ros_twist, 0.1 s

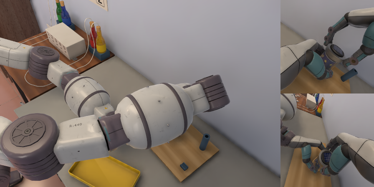R 925 -404 126, -1 0 -100, 21 98 0, 71, tips 21 11 153, 33 102 155, 9 102 155. L 924 -410 50, 71 -56 -43, -62 -79 1, 57, tips 22 -24 153, 30 -99 155, 6 -103 154. Camera 588 -840 809, 26 62 -74, 92 -39 0

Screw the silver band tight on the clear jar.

right_twist: {linear: {x: -0.006, y: 0.001, z: -0.005}, angular: {x: 0.03, y: -0.02, z: -1.52}}
right_gripper: {position: 0.060}
right_thumb: {thumb_x: 0.004, thumb_y: 0.068, thumb_z: -0.005}
right_index: {index_x: 0.001, index_y: -0.033, index_z: -0.005}
right_middle: {middle_x: 0.000, middle_y: -0.033, middle_z: -0.005}
left_twist: {linear: {x: 0.000, y: 0.000, z: 0.000}, angular: {x: 0.00, y: 0.00, z: 0.00}}
left_gripper: {position: 0.042}
left_thumb: {thumb_x: 0.000, thumb_y: 0.000, thumb_z: 0.000}
left_index: {index_x: 0.000, index_y: 0.000, index_z: 0.000}
left_middle: {middle_x: 0.000, middle_y: 0.000, middle_z: 0.000}
